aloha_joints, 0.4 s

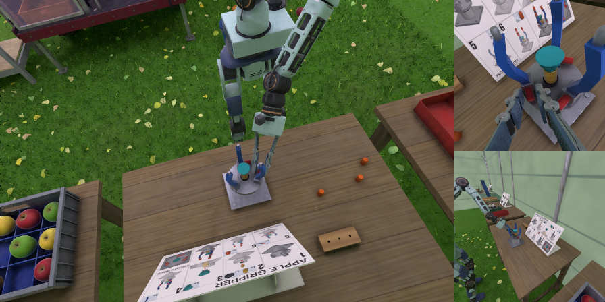R joints -35 56 -47 121 -8 -24 56, 610 -150 966, 64 -40 -66, -52 -85 0, 24. Torso joints 453. Base. Camera 958 -258 1725, -51 2 -86, 23 96 -12
[-0.604, 0.970, -0.829, 2.110, -0.143, -0.420, 0.983, 0.17, 0.453, 0.000, 0.000, 0.000]

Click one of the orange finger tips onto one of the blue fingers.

[-0.676, 0.853, -0.823, 2.135, -0.183, -0.281, 0.948, 0.19, 0.453, 0.000, 0.000, 0.000]
